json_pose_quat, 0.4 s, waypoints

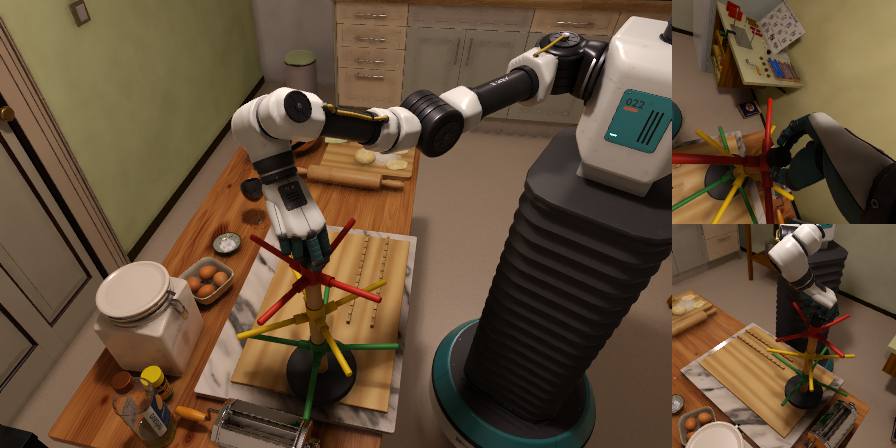R 618 -344 1176, 0 -1 -100, 38 93 -1, 33, tips 15 23 125, 24 70 125, 7 71 125, -10 40 66, -21 39 59. Base. Camera 973 15 1712, -56 -47 -69, -62 78 -3
{"arm": {"position": [0.618, -0.344, 1.176], "rotation": [0.001, 0.193, 0.981, -0.004], "gripper": 0.033, "thumb": [0.015, 0.023, 0.125], "index": [0.024, 0.070, 0.125], "middle": [0.007, 0.071, 0.125], "ring": [-0.010, 0.040, 0.066], "little": [-0.021, 0.039, 0.059]}, "base": [0.000, 0.000, 0.000]}

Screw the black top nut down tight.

{"arm": {"rotation": [-0.001, 0.208, 0.978, -0.003], "gripper": 0.024, "thumb": [0.015, 0.025, 0.125], "index": [0.024, 0.063, 0.125], "middle": [0.007, 0.063, 0.125], "ring": [-0.010, 0.040, 0.065], "little": [-0.021, 0.039, 0.060]}}
